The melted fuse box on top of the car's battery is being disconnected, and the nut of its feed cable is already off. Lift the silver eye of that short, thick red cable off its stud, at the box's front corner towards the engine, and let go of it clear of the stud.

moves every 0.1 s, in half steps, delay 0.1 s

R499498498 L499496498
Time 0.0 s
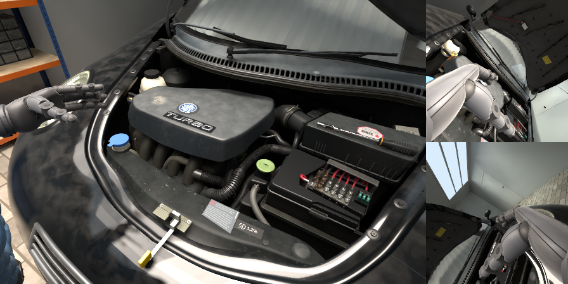C539 R537552262513489598599503487096t517487622i529606624m506607625r482607621e504618170 L435562358600501493493496400096t517513622i529394624m506393625r482393621e397626295

Lm500502500
Lm500519499r501511502
R497496497 L497498497m500544486r504542495
Li500501500m500554464r505562468
Lm500540458r503550450
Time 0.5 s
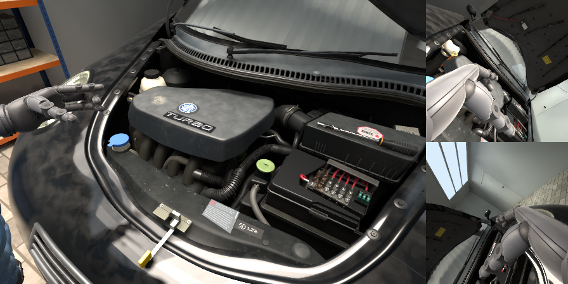C539 R536552262513489598599503487096t517487622i529606624m506607625r482607621e504618170 L435562358600501493493496400085t517513622i529394624m506429616r485425620e397626295

Lm500517471r501522458
hold
Lm500501494r500501493
Li500501501m500500495r500499495
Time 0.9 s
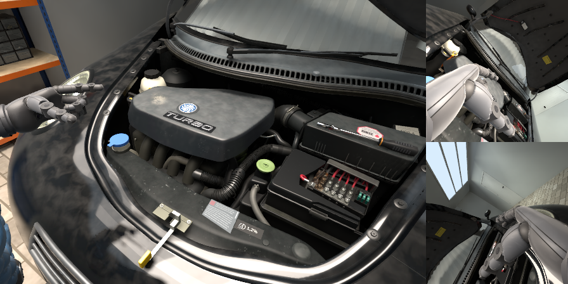C539 R536552262513489598599503487096t517487622i529606624m506607625r482607621e504618170 L435562358600501493493496400071t517513622i529395624m506456579r487461571e397626295

L506496500501500502500t500494502i499511502
L516496503501502504500t500489502i498516502
L532494508501504508500t500488501i499513500
L546494512499504511500t500488500i499509499
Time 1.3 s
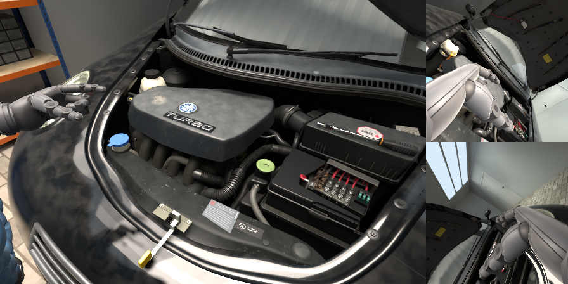C539 R536552262513489598599503487096t517487622i529606624m506607625r482607621e504618170 L437562359600503492492496400056t517505624i528408626m506456575r487460567e397626296

L563496513501506515500t500490500i499510500
L578498514501508516500t500489500i499512500e500486551
L588502513501508521500t500488500i499512500e501482561
L594504511501508523500t500490500i499512500e500476565
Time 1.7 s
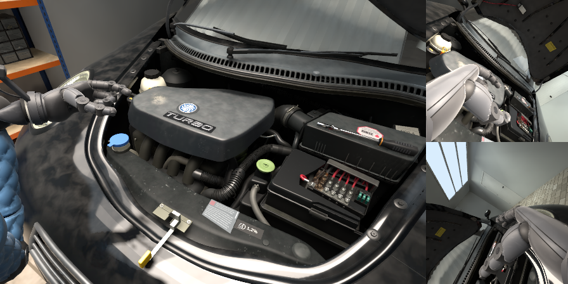C539 R536552262513489598599503487096t517487622i529606624m506607625r482607621e504618170 L453562362598515486487495401035t517491624i526422625m506456575r487460567e396623305

L597506508501510523500t500491500i499512500e503470566
L599510505501510523500t500493500i500506500
L598514504499508523500t500491500i500505500
L599516501499508523500i500501500
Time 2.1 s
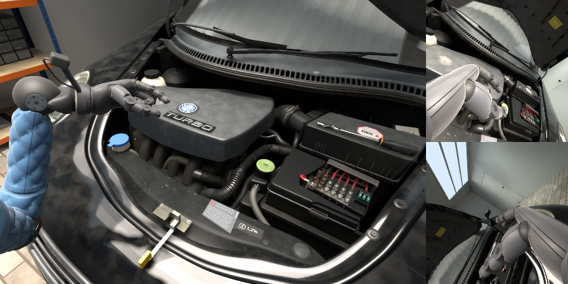C539 R536552262513489598599503487096t517487622i529606624m506607625r482607621e504618170 L474566364592532479480493402018t517480624i525434625m506456575r487460567e396617319

L599516499501508523500t500494498i499510497m500500499r500500499
L598518497501510521500t500498500i500501500m500500499r500500499
L597520495501510521500t500497499i500503499
L596522496501508523500t501488498i499509497m500500498r500500498
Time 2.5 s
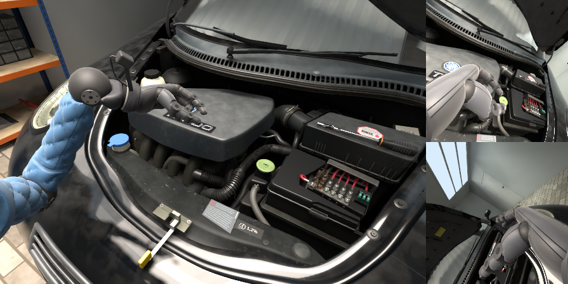C539 R536552262513489598599503487096t517487622i529606624m506607625r482607621e504618170 L496571364584547472475489404010t517474623i525439624m506456574r487460566e400608335

L597524493501508523500t500499500i500498500m500500501r500500501
L596526492499510523500t500498500i500500501m500500501r500500501
L592526491501510521500t499504501i500493502
L584524491500508519500i500496501e546406556
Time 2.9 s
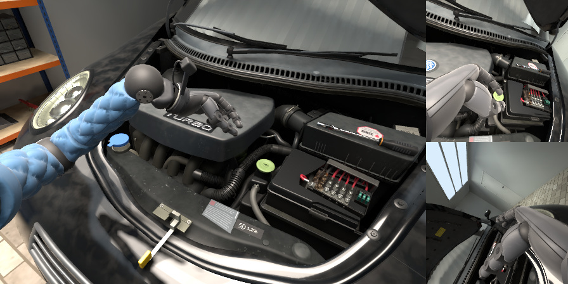C539 R537552262513489598599503487096t517487622i529606624m506607625r482607621e504618170 L517578362572561467470484406004t517469623i525440624m506456575r487460566e409593350

L573522491499506517500e538390551
L557518494500504513500e539410536
L544514498501504510500e545464517
L541514497499504511500e559514502
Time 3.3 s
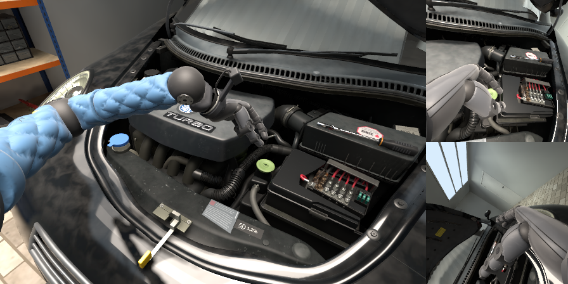C539 R536552262513489598599503487096t517487622i529606624m506607625r482607621e504618170 L531584361563569464468480407008t517471623i525437625m506456575r487460566e418573360

L544516494499504511500e577542490
L562524490501506515500e603558479
L580536486500508519500
L583540483500510519500
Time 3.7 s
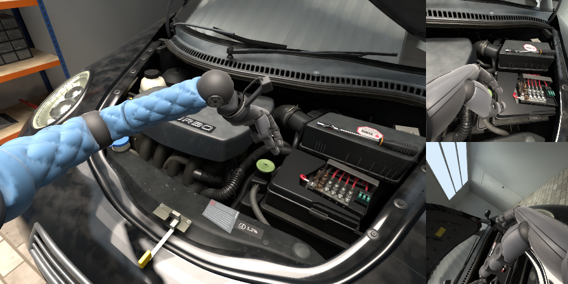C539 R537552262513489598599503487096t517487622i529606624m506607625r482607621e504618170 L546591359551576460466475409008t517471623i525437625m506456575r487460566e441582357

L573536486501508516500
L559534489502506512500
L549534488502502506500
L537530492501500502500
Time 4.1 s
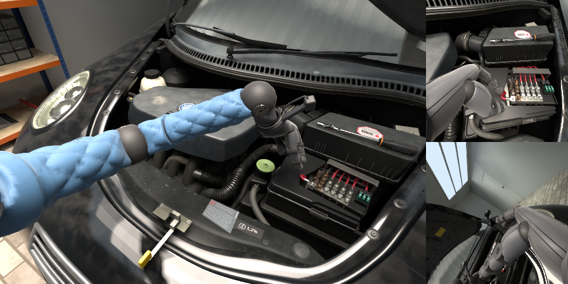C539 R537552262513489598599503487096t517487622i529606624m506607625r482607621e504618170 L558599357542581458464473411008t517471623i525437625m506456575r487460566e455584352

L529526493
L519520494
L511514496
L504506499
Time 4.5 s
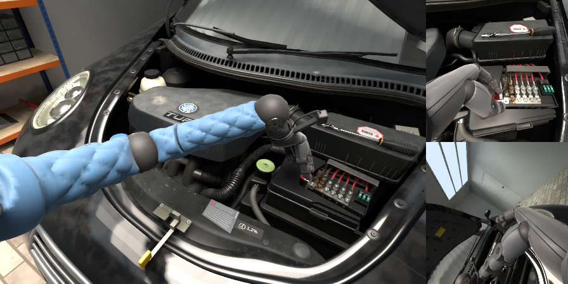C539 R536552262513489598599503487096t517487622i529606624m506607625r482607621e504618170 L565605356541581458464472411008t517471623i525437625m506456575r487460566e461586348

hold
L497496499
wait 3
L497494497
L497492497
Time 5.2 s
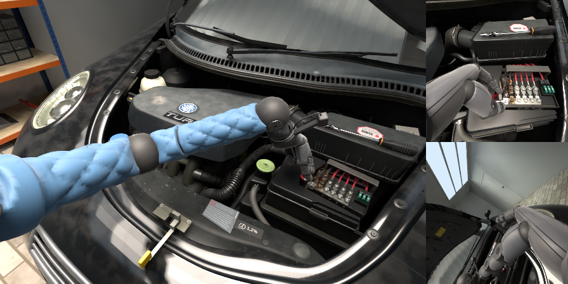C539 R536552262513489598599503487096t517487622i529606624m506607625r482607621e504618170 L565606356542581458464472411008t517471623i525437625m506456575r487460566e461587348

hold
hold
L499496496
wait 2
L496502499
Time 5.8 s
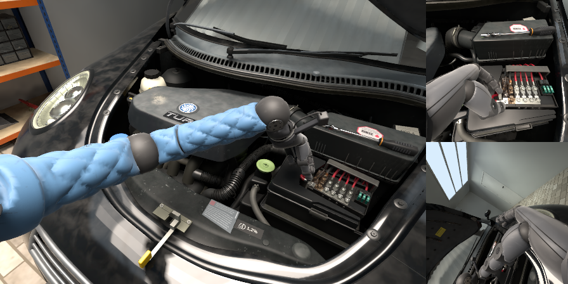C539 R536552262513489598599503487096t517487622i529606624m506607625r482607621e504618170 L565605356542581458464472411008t517471623i525437625m506456575r487460566e461586348

L496508499500502500500
L496516499
L496522499
L496524499
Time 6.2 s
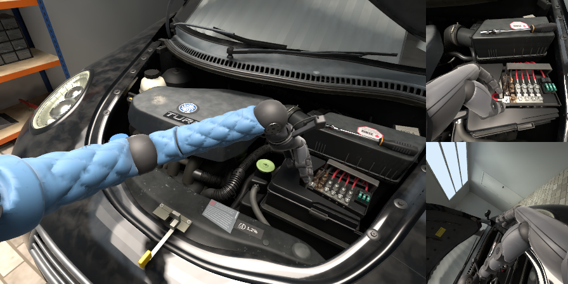C539 R536552262513489598599503487096t517487622i529606624m506607625r482607621e504618170 L564608356541581458463472411008t517471623i525437625m506456575r487460566e460587348

L497520499
L499512498
hold
L499504496
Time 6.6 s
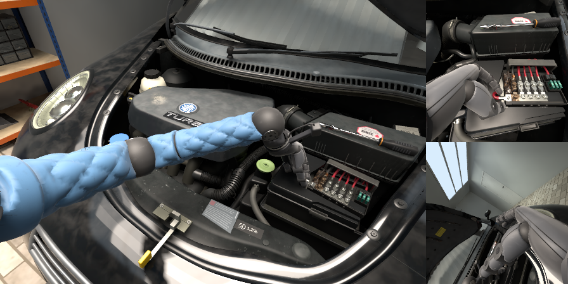C539 R536552262513489598599503487096t517487622i529606624m506607625r482607621e504618170 L564612356541581458464473411007t517471623i525439624m506456575r487460566e459589348

Lt500498501i500501501
Lt500496501i500502501
Lt500495500i500503500
Lt500493499i499505500
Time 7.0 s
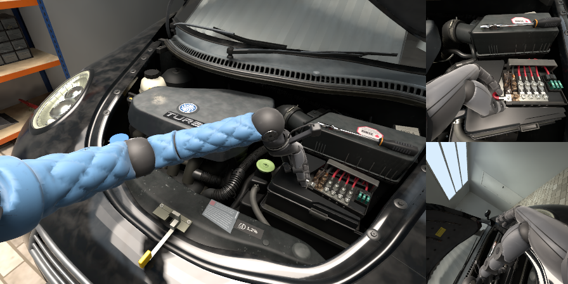C539 R536552262513489598599503487096t517487622i529606624m506607625r482607621e504618170 L564612356542581458464473411005t517470624i525440625m506456575r487460566e459589348

Lt500492499i499505500
Li499506500
Lt500492499i499506499
Lt500491499i500501499
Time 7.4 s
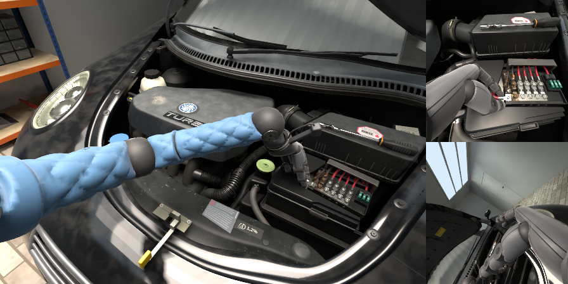C539 R536552262513489598599503487096t517487622i529606624m506607625r482607621e504618170 L564612356541581458463472411001t517468625i524444626m506456575r487460566e459589348

Lt500490499
Lt500489498
Lt500488498
Li500502499
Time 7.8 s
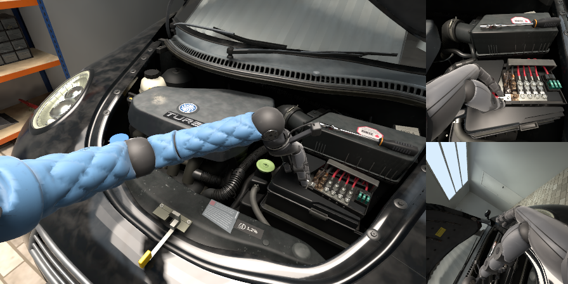C539 R536552262513489598599503487096t517487622i529606624m506607625r482607621e504618170 L564612356541581458463472411000t517466625i524443625m506456575r487460566e459589348

Lt501486496i500508497m500500499r500500499
Lt502479493i499515494m500500497r500500497
L498506501503502501500t502474490i498520492
L498496501m500500497r500500497
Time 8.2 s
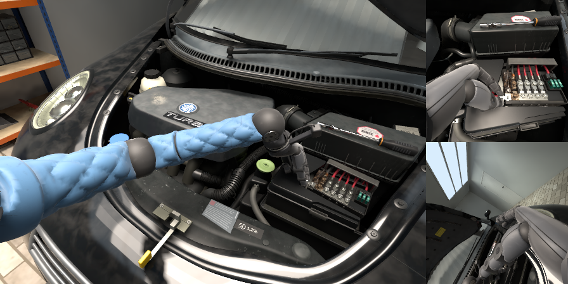C539 R537552262513489598599503487096t517487622i529606624m506607625r482607621e504618170 L564613356541581458463472411000t515461625i524445625m506456573r487460564e459589348

L496490501502502499500m500500497r500500497
L496486501502504499500m500500497r500500497
L494482502500510500500m500500497r500500497
L492482501500514500500
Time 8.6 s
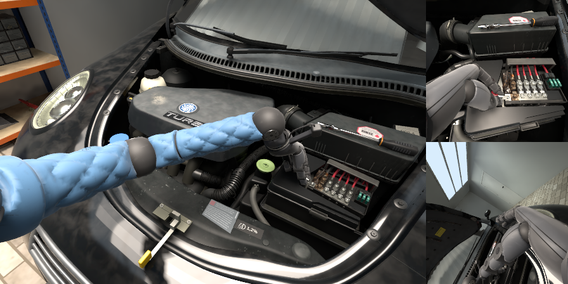C539 R537552262513489598599503487096t517487622i529606624m506607625r482607621e504618170 L564612356540581457461473412000t515457623i524445625m506456569r487460561e459589348

L487484500500520500500m500500497r500499497
L485486499500526500500
L482488497502530499500m500500497
L482492495501532497500m500499498r500499499
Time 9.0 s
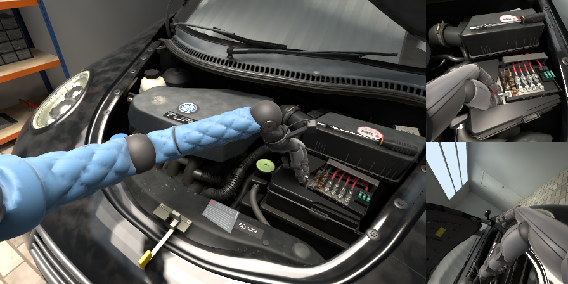C539 R536552262513489598599503487096t517487622i529606624m506607625r482607621e504618170 L562611356531581451447472420000t515454622i524445625m506456566r487459558e458588349

L485500494499532498500
L487500494498532501500
L487500494500530500500
L487500494500526500500
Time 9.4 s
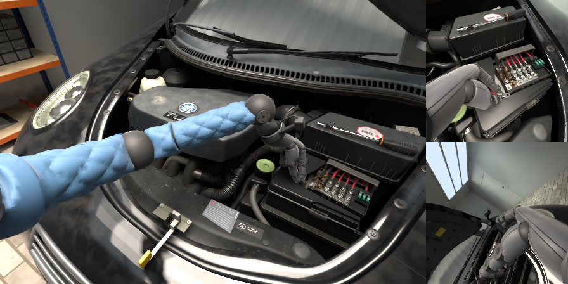C539 R537552262513489598599503487096t517487622i529606624m506607625r482607621e504618170 L559611356520581445430473434000t515453622i524445625m506455564r487458557e457586350

L487502494500520500500
L492502494500514500500
L494502494501508502500
hold
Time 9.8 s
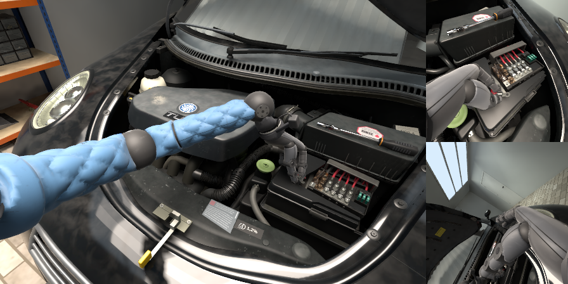C539 R537552262513489598599503487096t517487622i529606624m506607625r482607621e504618170 L558611355513581443422473444000t515453622i524445625m506455564r487458557e458586350

hold
Lt504487495r500499500
L496502495t503496498i499511495m500501502r500500502
L500502494t502510501i500498499m500502507r500502506
L502502493t502516502i501490500m500500508r500501506
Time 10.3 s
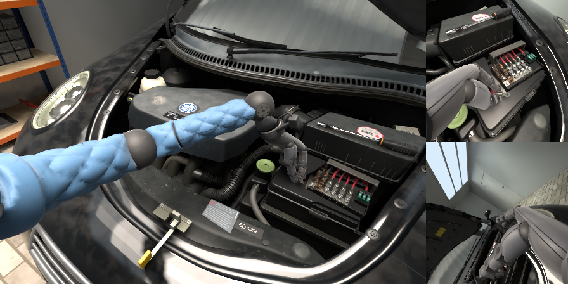C539 R536552262513489598599503487096t517487622i529606624m506607625r482607621e504618170 L558611355513581443422473444000t515453622i524445625m506455564r486457557e459585350

L504500494t501520502i501489500m500500506r500501506
L508498498t500518501i501491500m500500505r500501505
L508496499t500508500i500496500m500500503
L508494499t500501500
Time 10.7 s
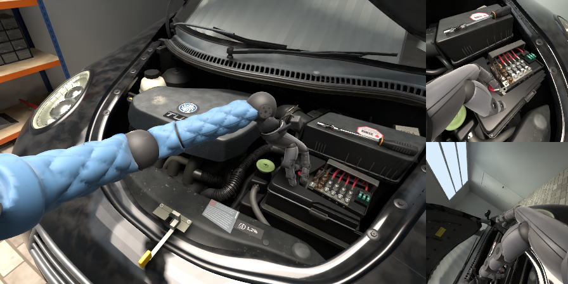C539 R536552262513489598599503487096t517487622i529606624m506607625r482607621e504618170 L559612355512581443422472444011t517473624i525435625m506456573r487460565e460585349

L506490498t500498500
L503484497t500498500
L499472498497498499500
L494456500495496497500t500503500i501497500
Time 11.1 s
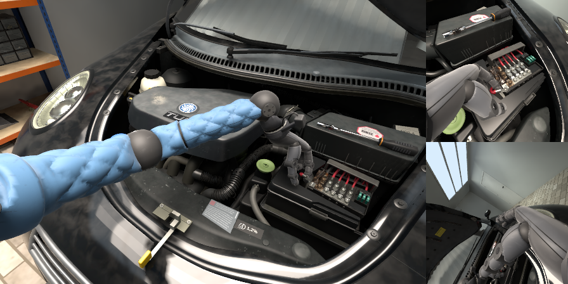C539 R537552262513489598599503487096t517487622i529606624m506607625r482607621e504618170 L561610355512581443422472444013t517474624i525433625m506456575r487460567e462584349

L479440501490494495500t500509500i501492500e485482513
L466430499487492494500t500513500i501489500
L450430502487490494500
L440440503485490494500t500505500
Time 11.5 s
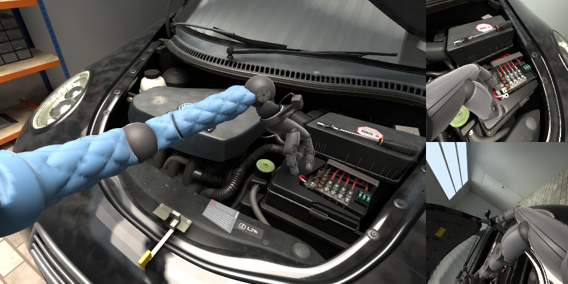C539 R536552262513489598599503487096t517487622i529606624m506607625r482607621e504618170 L557599355517577438423471443024t517481624i526425625m506456575r487460567e458581352

R499498498 L432446504485492494500
L427452503485492494500
L429456502485492494500
L435460502488492496500
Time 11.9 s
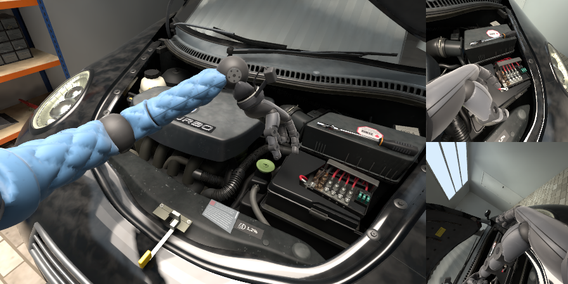C539 R537552262513489598599503487096t517487622i529606624m506607625r482607621e504618170 L544587356525569432426469440031t517486624i526421625m506456575r487460567e443580357

L449468500
L466476499497500499500
hold
L495494497
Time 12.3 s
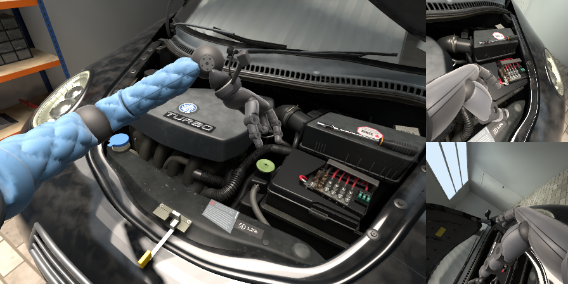C539 R536552262513489598599503487096t517487622i529606624m506607625r482607621e504618170 L533580357530565430428467439032t517487624i526421625m506456575r487460567e432576360

hold
hold
hold
hold
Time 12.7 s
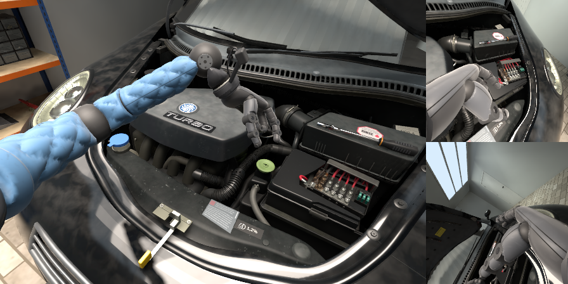C539 R537552262513489598599503487096t517487622i529606624m506607625r482607621e504618170 L533580357529564429427467440032t517487624i526421625m506456575r487460567e431576360

hold
hold
hold
hold
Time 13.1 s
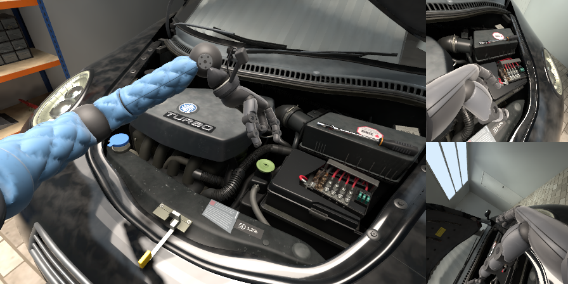C539 R536552262513489598599503487096t517487622i529606624m506607625r482607621e504618170 L533580357529564429427467440032t517487624i526421625m506456575r487460567e431576360

done
